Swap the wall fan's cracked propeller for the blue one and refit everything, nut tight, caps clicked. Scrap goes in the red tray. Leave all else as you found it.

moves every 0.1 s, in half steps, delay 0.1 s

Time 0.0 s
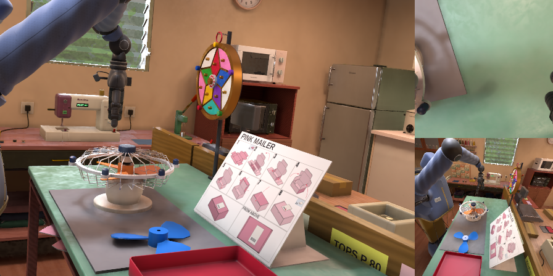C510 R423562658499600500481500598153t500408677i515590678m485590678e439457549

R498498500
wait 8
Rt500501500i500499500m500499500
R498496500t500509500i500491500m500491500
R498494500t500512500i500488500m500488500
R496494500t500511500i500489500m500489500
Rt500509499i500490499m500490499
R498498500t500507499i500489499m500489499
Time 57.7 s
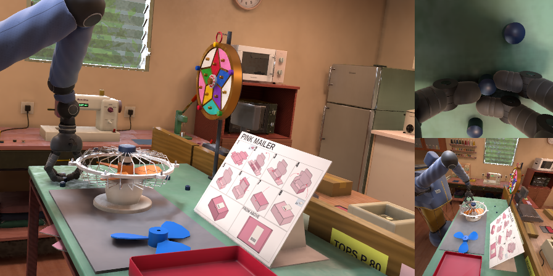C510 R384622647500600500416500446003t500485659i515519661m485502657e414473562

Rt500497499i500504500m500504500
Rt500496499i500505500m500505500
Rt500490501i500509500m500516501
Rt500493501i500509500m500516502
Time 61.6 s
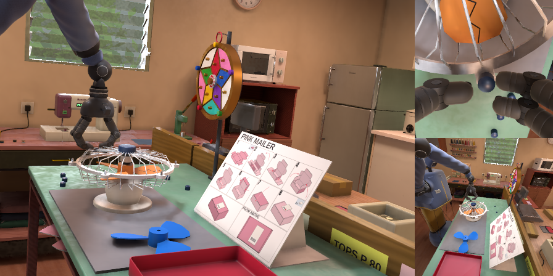C510 R416585622500600500416500445022t500477657i515521659m485521659e404455520

Rt500498502i500502502m500502502
R498498502t500499501
Rt500503501i500497501m500497501
Rt500505500i500495500m500495500
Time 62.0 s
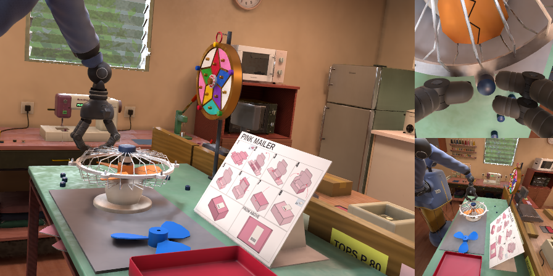C510 R416586622500600500416500445022t500477658i515521660m485521660e404456520

Rt500505500
Rt500504500i500499500m500495500
Rt500503500m500495500
Rt500498500m500495500
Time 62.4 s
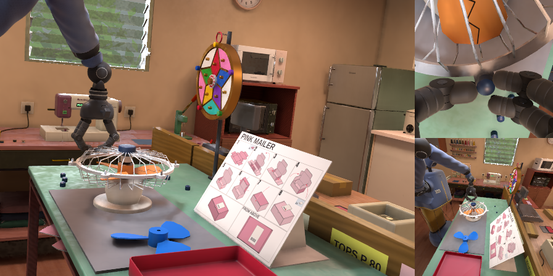C510 R416586622500600500416500445012t500482659i515519661m485515660e404456520

Rm500495500
Ri500500499m500495500
Rt500501500i500499499m500500499
Rt500508497i500494497m500496497
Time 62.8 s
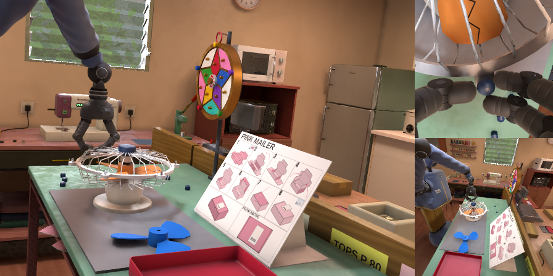C510 R416586622500600500416500445012t500480659i515519660m485509660e404456520

Rt500514492i500488494m500492494
Rt500514491i500487493m500490494
R498494502t500509495i500490496m500495498
R496480502t500507497m500499501
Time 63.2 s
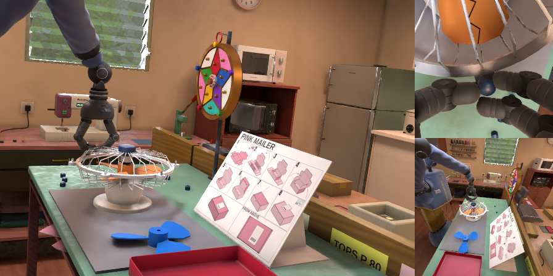C510 R416586622500600500416500445002t500485657i515518660m485501654e404456520

R496468502t500508496
R496474502t500509495i500488494m500499500
R498490502t500511495i500486494m500497499
Ri500485494e498498500
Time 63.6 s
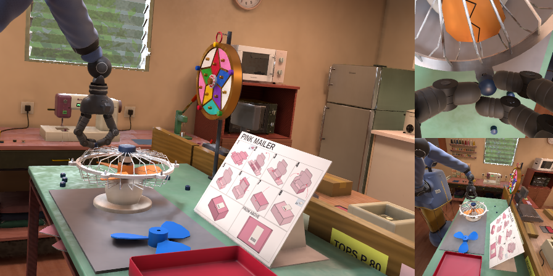C510 R415582622500600500416500445002t500486658i515519660m485502656e402454519

Rt500511494i500484493m500497499
Rt500511493i500483492m500497499
Rt500512493i500482492
Ri500482491m500497498
R498490502t500510494i500484493m500498499
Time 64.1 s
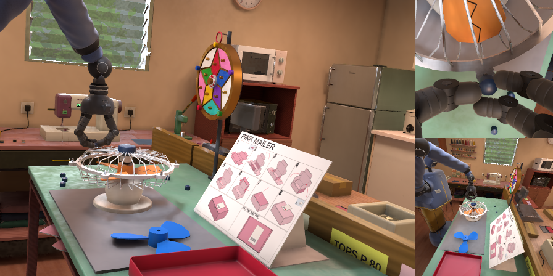C510 R416582622500600500416500445000t500486658i515519661m485500656e402454519

R498478502t500509495i500485493m500499500
R485472517t500508496i500486494m500500501
R463480543t500507496m500501500
R443502566i500487494m500501500e503498560
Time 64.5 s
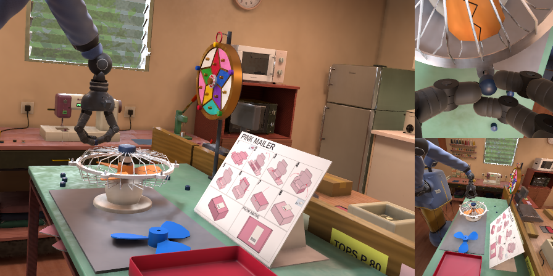C510 R414578624500600500416500445001t500486658i515519661m485500657e400452522

R434522579t500507496e510506577
R432536583e514516585
R432542583e516522587
R432544581t500506497e515526589
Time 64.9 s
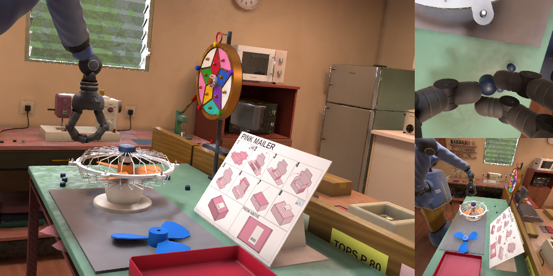C510 R402582638500600499416500445002t500486658i515519662m485501657e401453536

R432544581e511526591
R432544581e507528593
R432546579e503532594
R434550579e503536594
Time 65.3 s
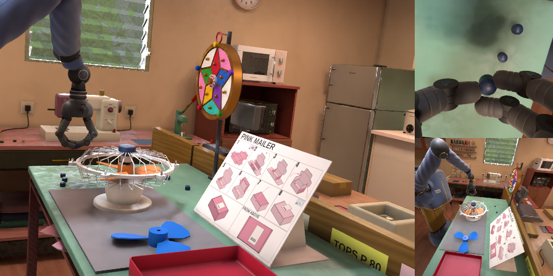C510 R387594657500600499416500445002t500486659i515519662m485501657e402459562

R436556577e501540594
R443566566e501544588
R454580553502498500500e508554579
R471580534e516554559
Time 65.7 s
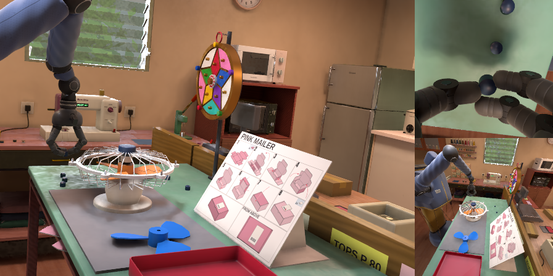C510 R375605671500600499416500445002t500486659i515519661m485501657e401465578

R487568513e519546538
R498548500e517532517
R500530498e512522507
R498514498t500503498i500493497e510514501
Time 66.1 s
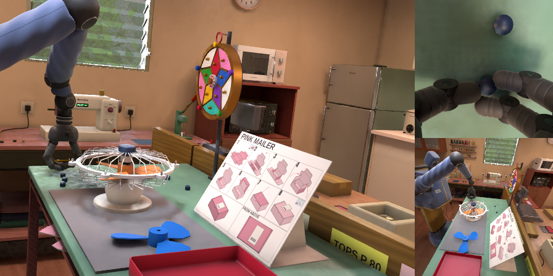C510 R372620676500600499417500445002t500486659i515519661m485501657e404475589

R498504500t500500499i500499500e506506498
Rt500499500i500502500m500502500e504502498
Rt500497500i500503500m500503500
Rt500497500i500504500m500505500
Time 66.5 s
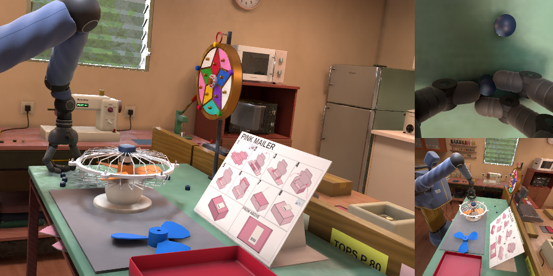C510 R372621676500600500417500445004t500484659i515520661m485502656e404476589

Rt500492500i500508500m500513501
Rt500491500i500510500m500517503
Rt500495500i500509500m500515503
Ri500507500
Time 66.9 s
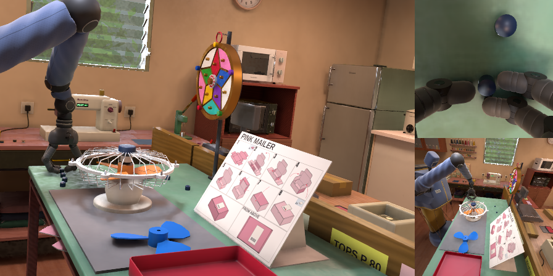C510 R372622676500600500417500444022t500476659i515526660m485515658e404476589

hold
Ri500502500m500502501
hold
Ri500499500
Rm500501500
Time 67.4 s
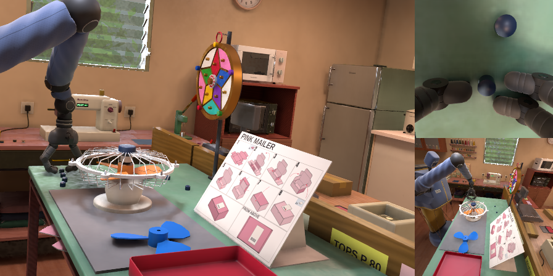C510 R372622676500600500417500444028t500476659i515530660m485522660e405476589

Ri500498500
R498492500t500489500i500510505m500512500
R498478500t500486504i500509510m500516505
R498452498t500488503i500509508
R502424496i500502502e485458465
R511406485500502500500i500498497e484446447
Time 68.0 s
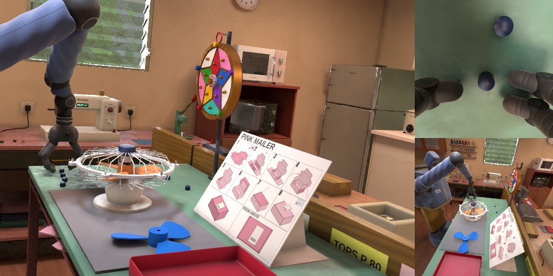C510 R372615675500600500417500444052t500463662i515539669m485536664e403471585

R524402470500504500500t500499500i500498496e489446431
R542410453500504500500e496452417
R554424442500504502500t500499501e501460410
R563438433498506502500t500499501
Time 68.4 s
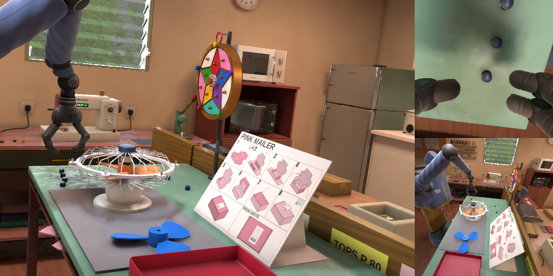C510 R379596668500600501416501446053t500462662i515537665m485538665e401460567

R568450427498508500500
R570460425498508500500
R572464423498506500500
R572464423498506498500e499484412
